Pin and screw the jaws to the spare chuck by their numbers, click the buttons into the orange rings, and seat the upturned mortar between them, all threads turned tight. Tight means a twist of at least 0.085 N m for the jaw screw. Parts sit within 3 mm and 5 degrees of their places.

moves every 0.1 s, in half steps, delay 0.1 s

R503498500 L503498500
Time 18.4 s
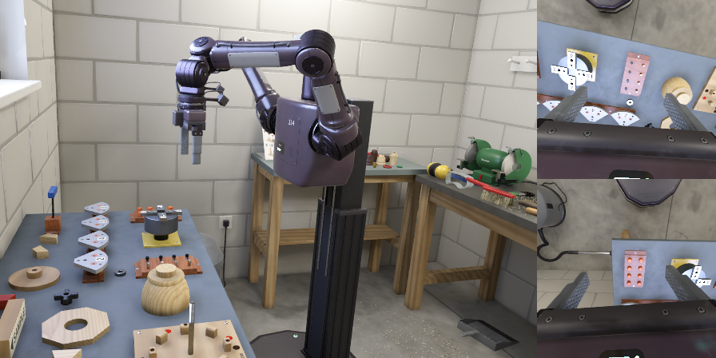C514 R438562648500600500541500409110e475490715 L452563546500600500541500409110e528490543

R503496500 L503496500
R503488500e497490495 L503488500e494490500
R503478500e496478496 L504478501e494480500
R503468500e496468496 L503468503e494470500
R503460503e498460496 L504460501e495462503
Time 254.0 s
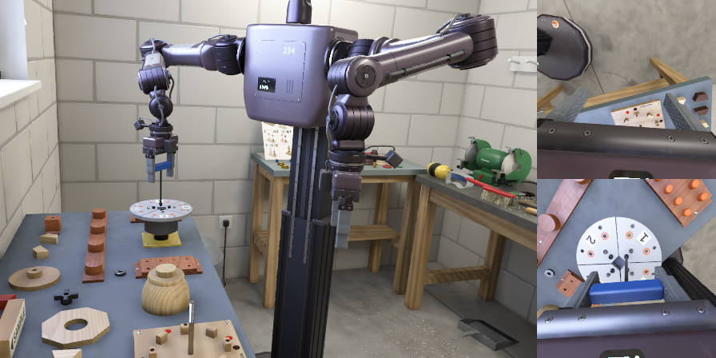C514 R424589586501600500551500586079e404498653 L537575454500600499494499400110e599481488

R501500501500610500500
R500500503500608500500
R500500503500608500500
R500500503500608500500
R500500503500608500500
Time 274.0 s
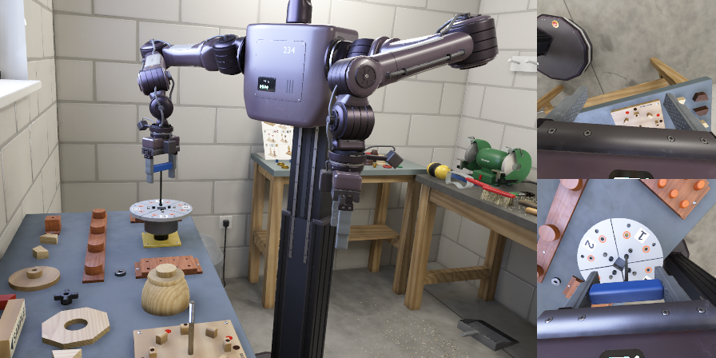C514 R424589586501600499569500572079e404499654 L538575454500600500494500400110e599481488

R500500503500608500500
R500500503500608500500
R500500503500608500500
R500500503500608500500
R500500503500608500500
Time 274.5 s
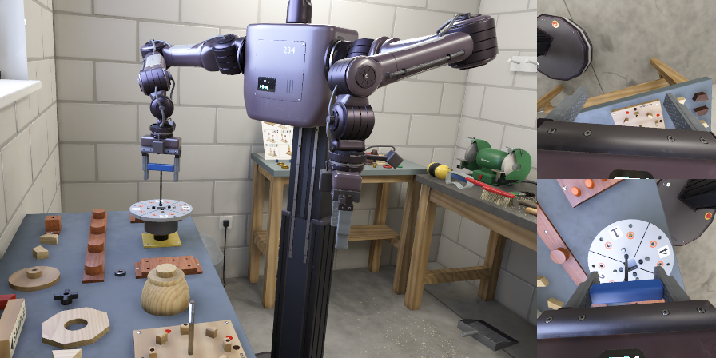C514 R424589586500600499599500488079e405499654 L538575454500600500494500400110e599481488

R500500503500608500500
R500500503500604500500
R500500503500584500500
R500500503500560500500
R500498503500532500500
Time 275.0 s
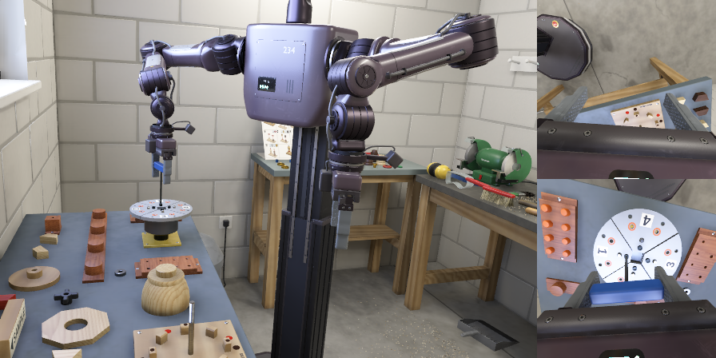C514 R424589586499600499552500414079e404500654 L538575454500600500494500400110e599481488

R500494503
R500490503500490500500
R501486501500476500500
R501490501500462500500
R501496501500448500500
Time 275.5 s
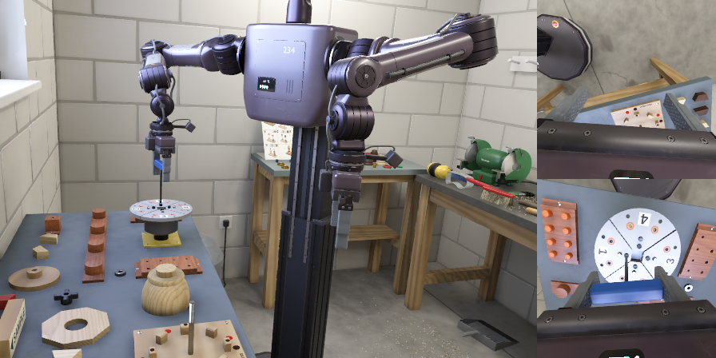C514 R424587586500600499555500416079e405499654 L537575454500600499494499400110e599481488

R501500501500426500500
R501500501500406500500
R500498503500398500500
R500498503499396501500
R501500501499394501500e495496493
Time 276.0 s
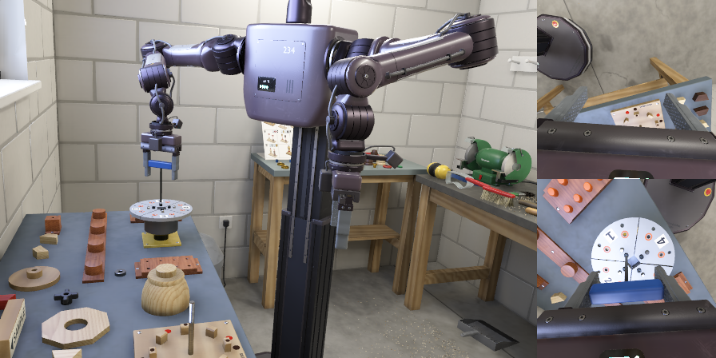C514 R424587586500600499598500482079e405499654 L537575454500600500494500400110e599481488

R503500503500394500500
R500498500500394500500
R500500503500396500500
R500498503500396500500
R502498504500394500500
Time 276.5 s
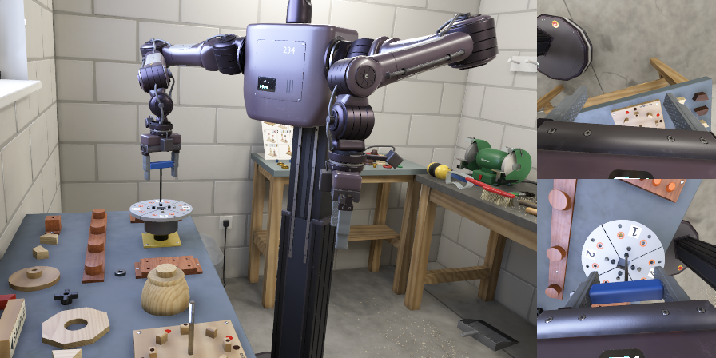C514 R424587586501600500560500580079e404499654 L537575454500600500494500400110e599481488

R503500503500394500500
R501500501499394501500
R501498501499396501500
R500498503500394500500
R500498503500394500500
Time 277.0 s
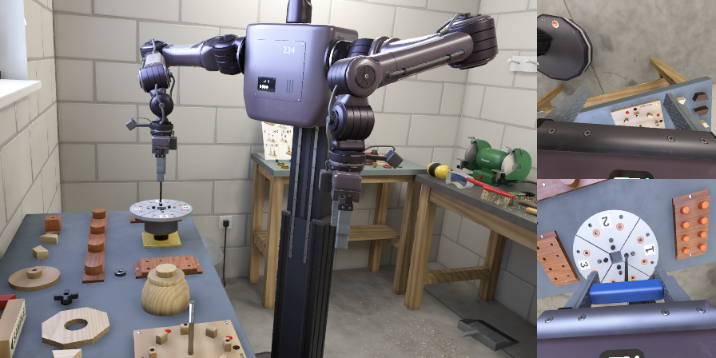C514 R424587586500600500474500597079e404499653 L537575454500600499494500400110e599481488

R501500501500396500500
R501500501500396500500
R500498503500396500500
R500498503500394500500
R501498501500394500500
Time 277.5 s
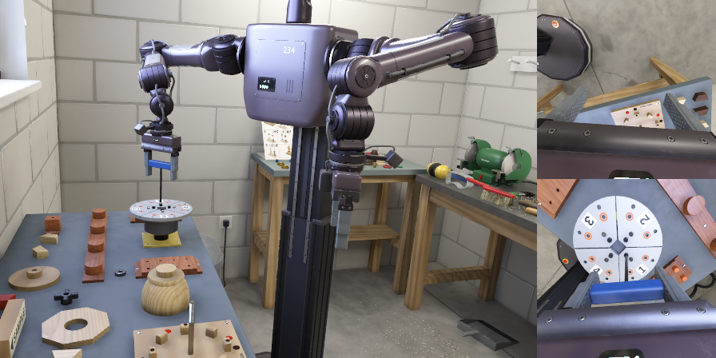C514 R424587586500600501402500520079e404499653 L537575454500600500494500400110e599481488

R501500501500394500500
R500500503500394500500e496494496
R500498503500394500500
R500498500499400499500
R503502503500418500500
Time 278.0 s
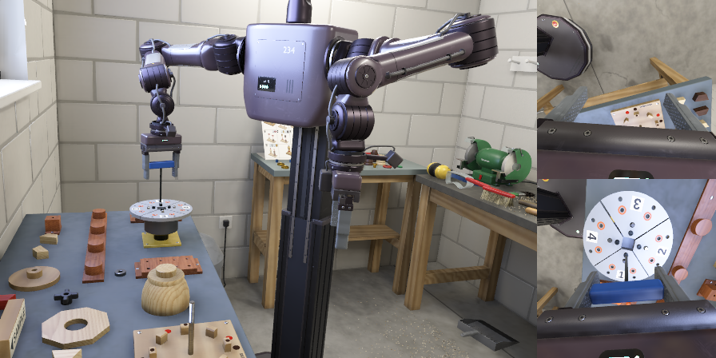C514 R424587586499600501424500435079e404499653 L537575454500600499494500400110e599481488

R500502503500440500500
R500504503500468500500
R500506503500490500500
R501506501
R501506501
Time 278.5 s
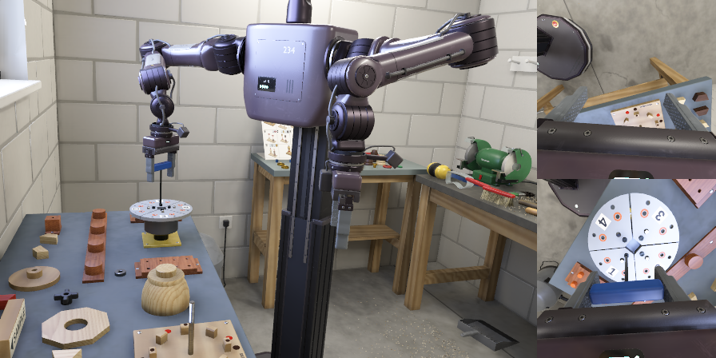C514 R424589586499600500453500412079e404499653 L537575454500600499494500400110e599481488

hold
hold
hold
R500500503500522500500
R500500503500550500500
R500500503500578500500
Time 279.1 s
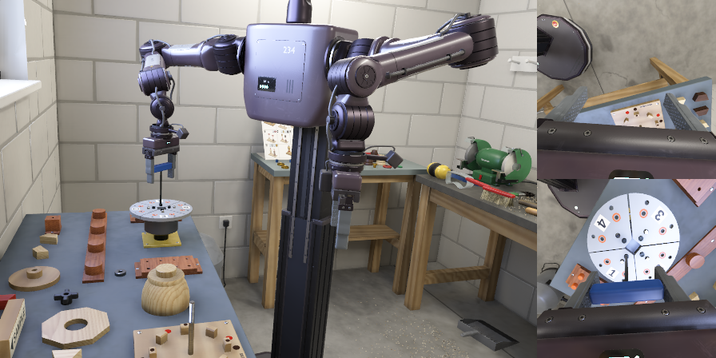C514 R424589586499600500447500415079e404499653 L538575454500600500494500400110e599481488

R500500503501598501500
R500500503501608501500
R500500503499608501500
R500500503499608501500
R501500501500610500500
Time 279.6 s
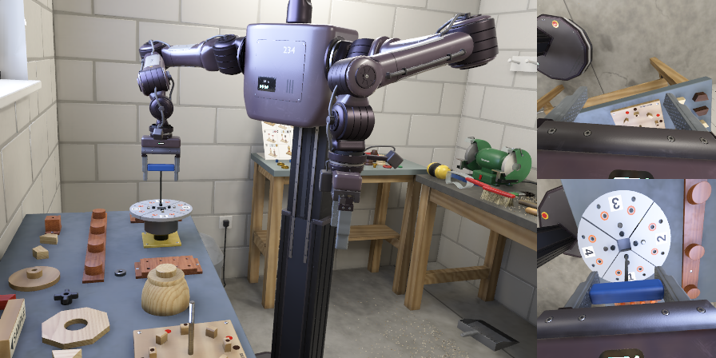C514 R424589586500600501400500500079e404499653 L538575454500600500494500400110e599481488

R501500501500610500500
R501500501500610500500
R501500501500610500500
R501500501500610500500
R501500501500610500500
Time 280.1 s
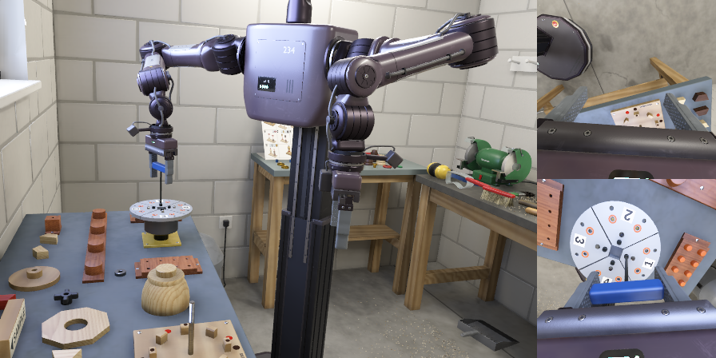C514 R424589586501600501450500586079e404500653 L537575454500600499494500400110e599481488

R501500501500608500500
R501500501500608500500
R501500501500610500500
R500500503500610500500
R500500503500608500500e496494496
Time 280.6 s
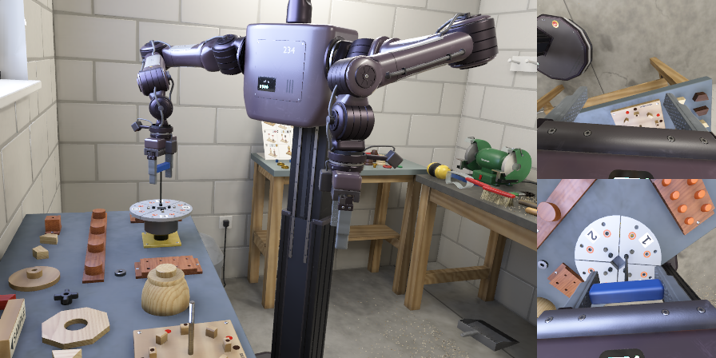C514 R424589586501600500540500592079e404500653 L537575454500600499494499400110e599481488

R501500501500610500500
R501500501500610500500
R500500503500610500500
R500500503500608500500
R500500503500610500500
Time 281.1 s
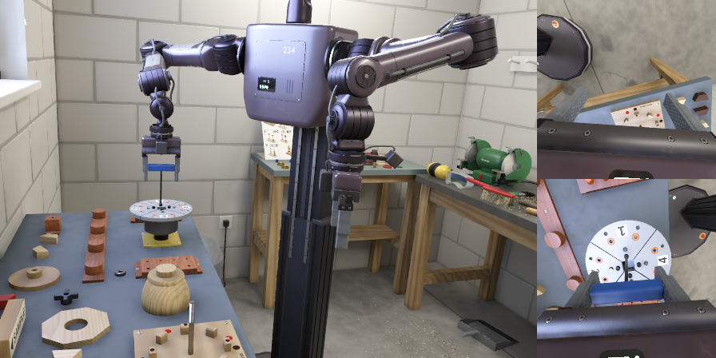C514 R424589586500600499600500501079e404499654 L537575454500600500494500400110e599481488

R500500503500606500500
R500500503500588500500
R500500503500564500500
R500500503500536500500
hold
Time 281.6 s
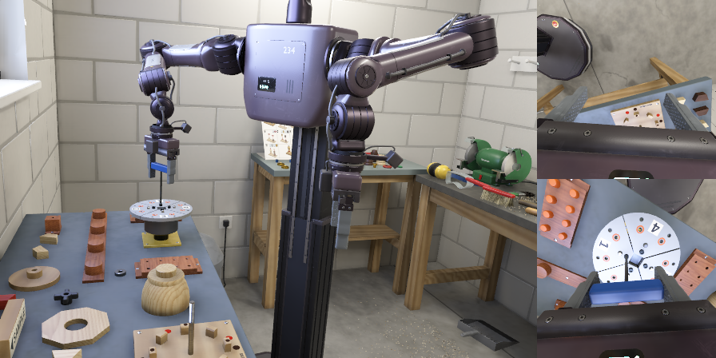C514 R424589586500600499574500433079e404499653 L538575454500600500494500400110e599481488

hold
R500500503499488501500
R500496503499476501500
R496482502500482500500
R487468502
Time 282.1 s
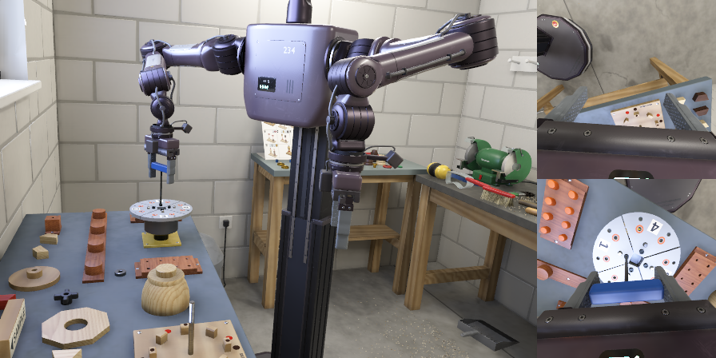C514 R424589586499600499578500438079e405499654 L538575454500600500494500400110e599481488

R459468501500506500500
R429474501500512500500
R406486500500518500500
R397496502500522500500
R392504501500522500500
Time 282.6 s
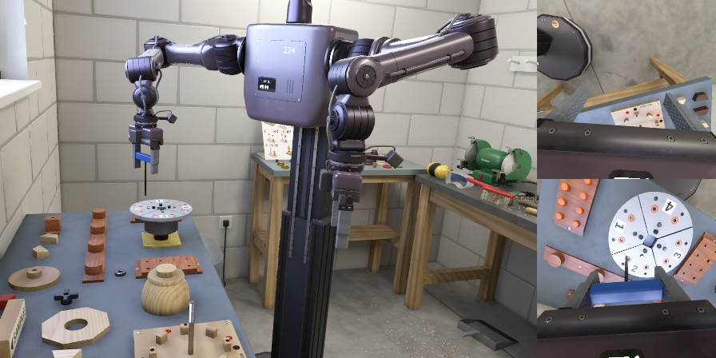C514 R406583585500600499572500430079e406496657 L538575454500600499494499400110e599481488

R392508501499522501500
R392512501500522503500
R394514502500522503500
R395518500499522501500
R395522500499522501500e479514454
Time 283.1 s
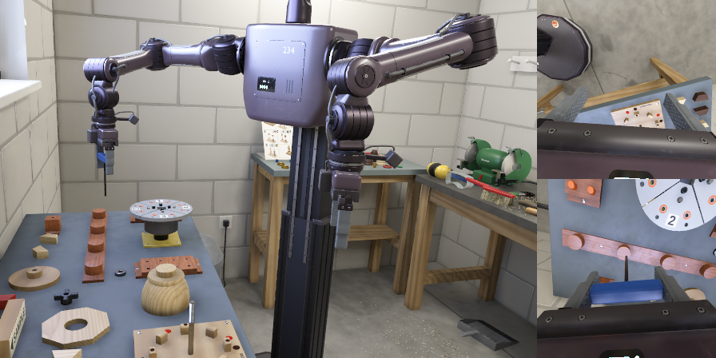C514 R379585585500600499557500418079e404498652 L537575454500600499494499400110e599481488

R395526500501522501500
R397526499501524501500
R408530501500522503500
R419532500500520503500
R443530500500516503500
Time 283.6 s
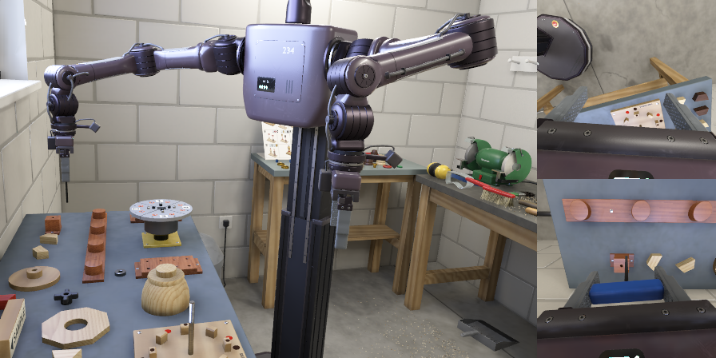C514 R348594585500600499536500407079e398505634 L537575454500600499494499400110e599481488

R469526499500510503500
R489514501
R500504503
R503498503500500500500
hold
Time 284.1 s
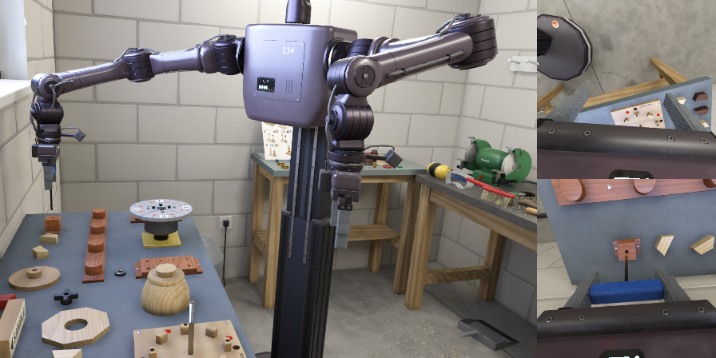C514 R341599585499600500530500405079e397507629 L537575454500600499494499400110e599481488

hold
hold
R504498501
R504502501
R506508500
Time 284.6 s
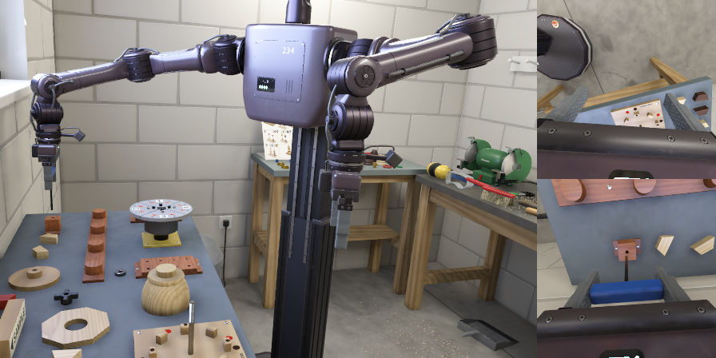C514 R341599585499600500530500405079e397507629 L537575454500600499494499400110e599481488

R506512500
R504514501
R503514500
R503514500
R504512501
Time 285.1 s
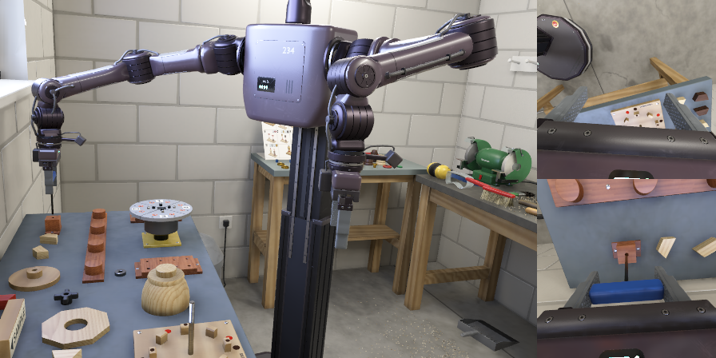C514 R341603584499600500530500405079e397509628 L537575454500600499494499400110e599481488

R504508501
R501504501
R501502501
R504502501
hold
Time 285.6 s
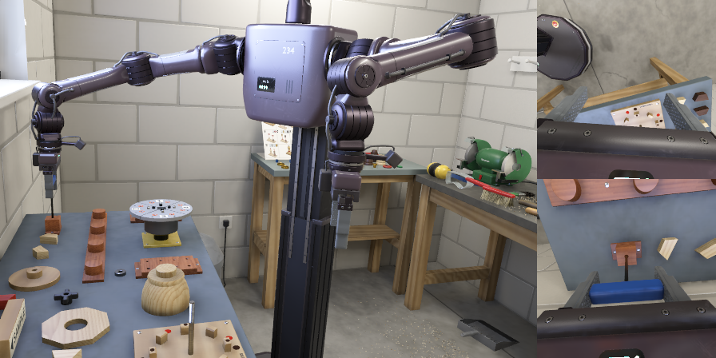C514 R341605584499600500530500405079e397510627 L537575454500600499494499400110e599481488

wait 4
R504496501
hold
hold
hold
R504508501
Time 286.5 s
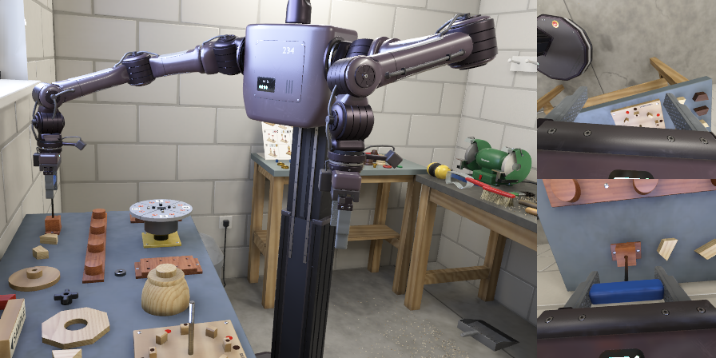C514 R342605584499600500530500405079e397510627 L537575454500600499494499400110e599481488

R504518501
R504518501
R503514503
R501514501
R503514500
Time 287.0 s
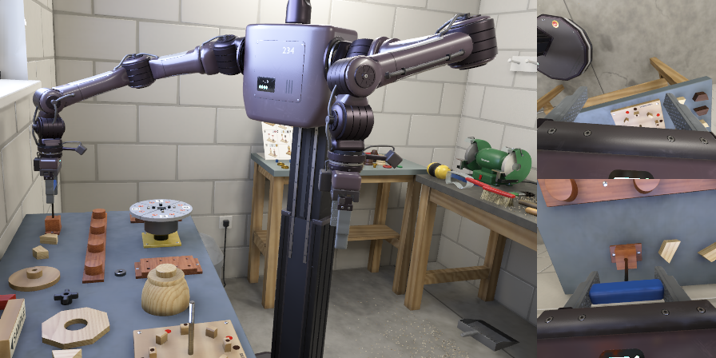C514 R342609584499600500530500405079e398512626 L537575454500600499494499400110e599481488

R504512501
R504512501
R504510501
R503506503
R503502503
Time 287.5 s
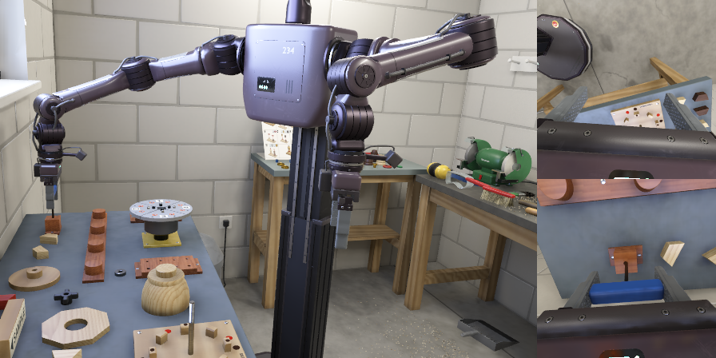C514 R342614584499600500530500405079e398514624 L537575454500600499494499400110e599481488

hold
hold
R504498501500500500517
hold
hold
hold
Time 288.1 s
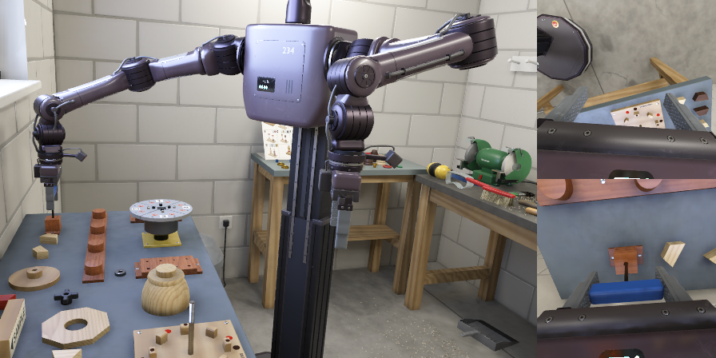C514 R342614584499600500530500405096e398514624 L537575454500600499494499400110e599481488

R501498501
hold
R503488500
R504472501
R503452503
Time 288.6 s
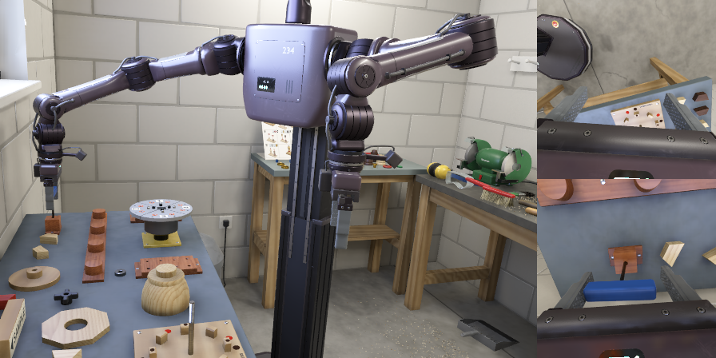C514 R342612584499600500530500405096e398513625 L537575454500600499494500400110e599481488

R503436503
R503434503
R503446500
R503466500
R503484500
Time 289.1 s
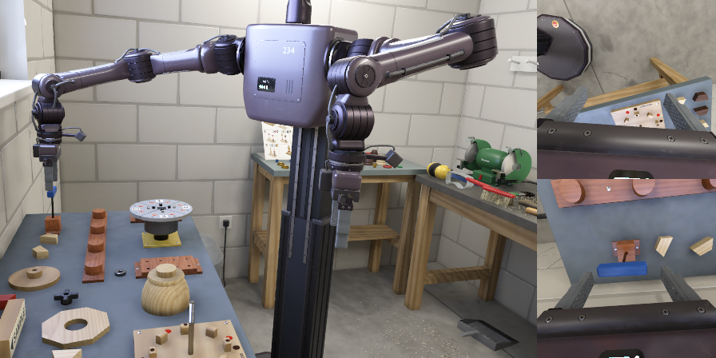C514 R342598584499600500530500405096e397508629 L537575454500600499494499400110e599481488

hold
hold
hold
B500500497
B500499488
B499498475
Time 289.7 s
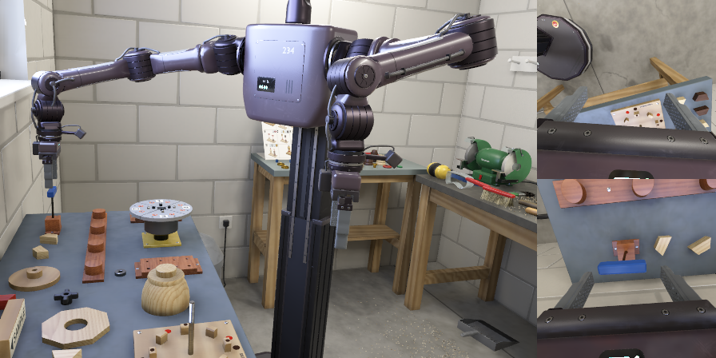C514 R342597585499600500530500405096e397507630 L537575454500600499493499400110e599481488

B498497462
B497497451
B496496442
B496495435
B496495429
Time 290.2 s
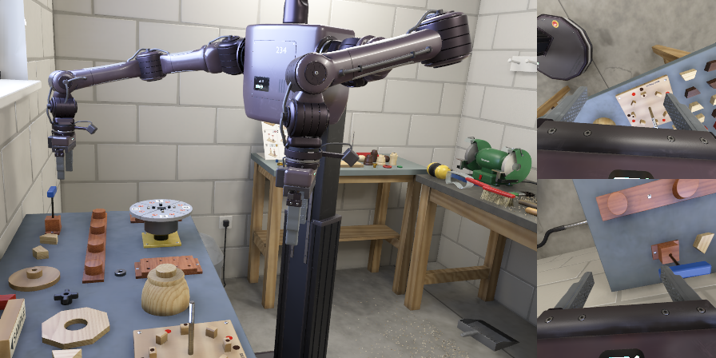C514 R342597620499600500512500401096e406507659 L510575457500600500475500403110e574481478

B496495427
B496495427
B496495429
B496496433
B496496440
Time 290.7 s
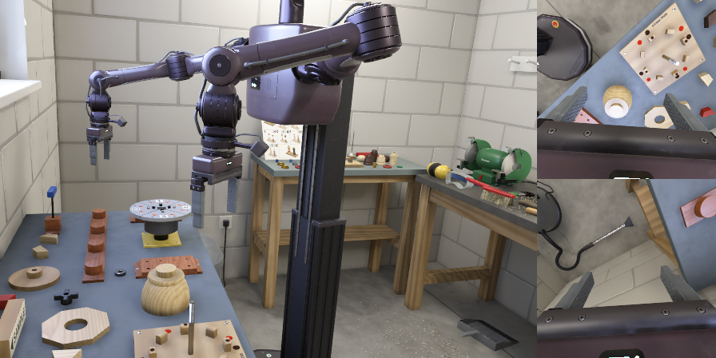C514 R352597669499600500487500401096e422507687 L474575469500600499452500412110e545481473

L504500498500500500500 B497496449
L504500498 B498497459
B499498471
B499499484
hold
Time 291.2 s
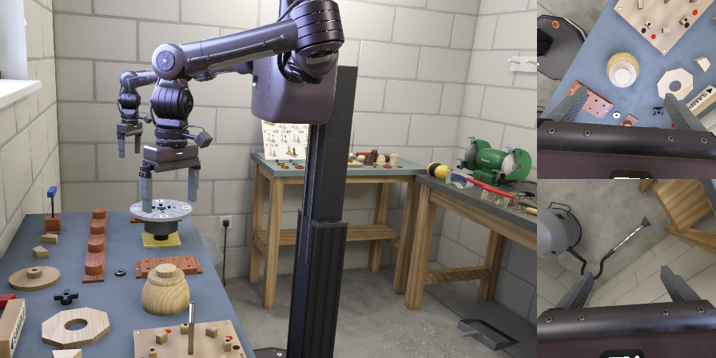C514 R368597702499600500469500405096e439507707 L451575483500600499437499422110e520481474

hold
hold
R504498501
hold
hold
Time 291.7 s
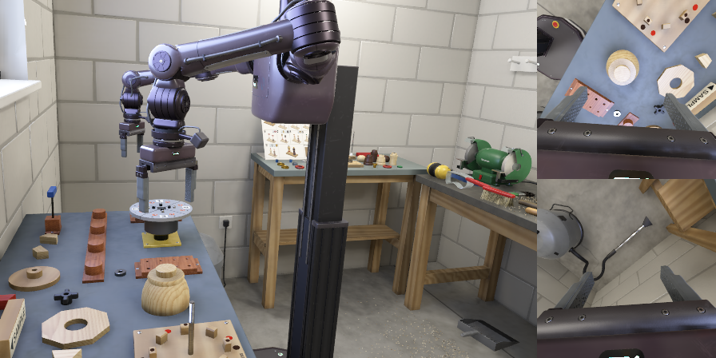C514 R369597703499600500469500405096e440507707 L450575483500600499436500423110e520481474

hold
hold
hold
R511500488500490500460
R521504476500476500460
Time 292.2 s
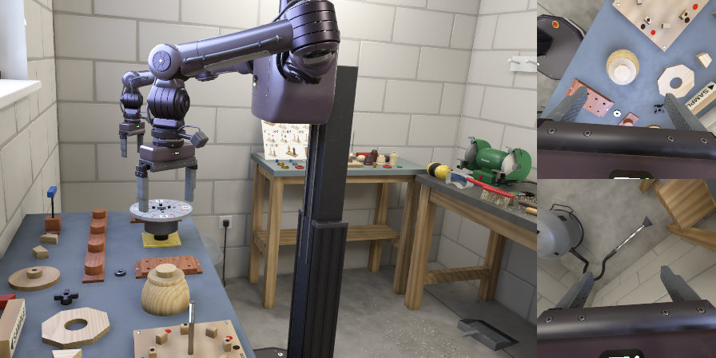C514 R369597702499600500471500404096e440507708 L450575483500600499436500423110e520481474

R529506464500456500460
R537508455500438500500
R542510447500426500460
R545512444500422500460
R545514441500422500469
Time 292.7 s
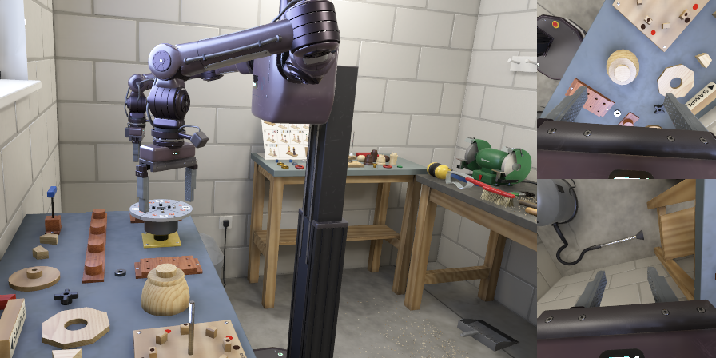C514 R377600691499600500523500403056e444506712 L450575483500600499436500423110e520481474

R545514441500422500500
R545514441500422500500
R546514442500422500500
R546514442501420499500e494502495
R545514444500422500500e491502492
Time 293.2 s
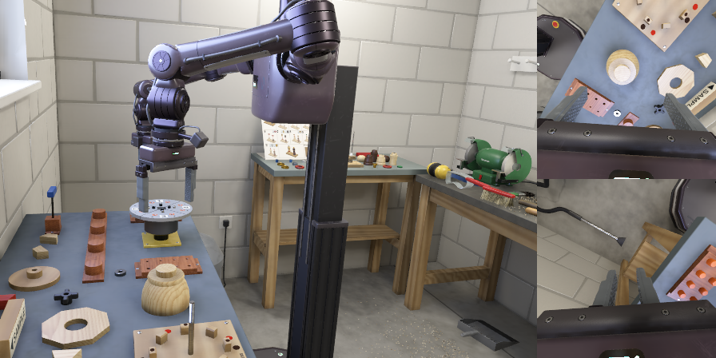C514 R391604673499600500587501452028e447507713 L450575483500600499436500423110e520481474

R543514442499422499500e488504489
R545516444500422497500
R543516442500422500500
R543516442500422500500
R545516444500420500500
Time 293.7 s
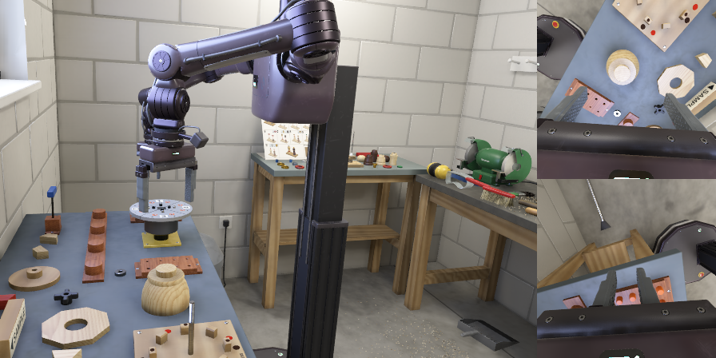C514 R401609659500600500599500517028e444508711 L450575483500600499436500423110e520481474

R545518444500420500500
R545518444500422500500
R544520445500422500500e474512472
R544520445499422501500e474514466
R542520444500422500500e474518463
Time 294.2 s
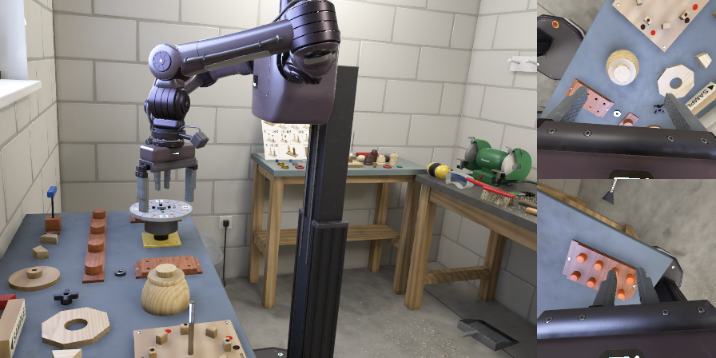C514 R413614643500600500559500580028e439512705 L450575483500600499436500423110e520481474

R541522448500422500500e474518460
R538524451500422500500e475516462
R533524460500424500500e478514464
R527524470500430500500
R516520482499450501500
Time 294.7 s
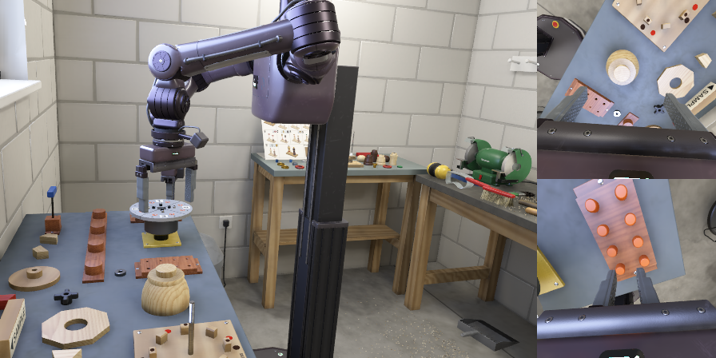C514 R423621629500600501484499599028e432517694 L450575483500600499436500423110e520481474

R509516490497468500500
R505508497500484500500
R501502501
hold
hold
